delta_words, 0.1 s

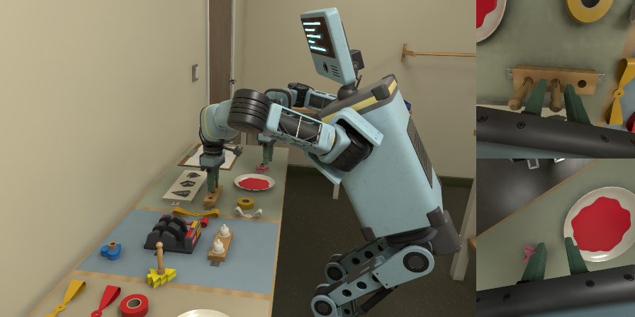R 129 496 1376, 0 100 0, -44 1 -90, 30. L -76 527 1178, 0 100 -1, -31 -1 -95, 30. Base. Camera 575, 1 34 94, 100 -2 0

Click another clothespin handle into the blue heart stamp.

R right 0 tipaway 0 L close 30 B500500500
